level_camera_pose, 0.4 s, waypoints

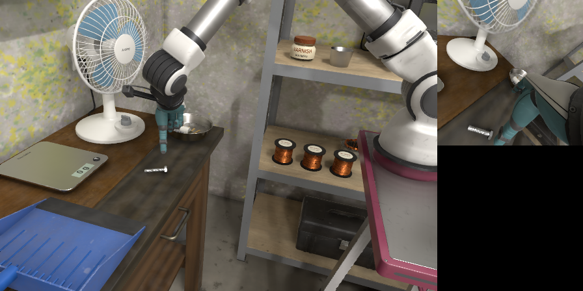R -106 408 769, 0 100 0, 2 0 100, 71, tips 15 -12 123, 15 104 124, 6 44 75, -10 39 68. Camera 1250, 3 48 88, 100 -7 0
R474602442500600500502500600071t500500500i500500500m500500500r500500500

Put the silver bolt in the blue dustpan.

R472605439500600500498500600047t500518497i500483496r500501499
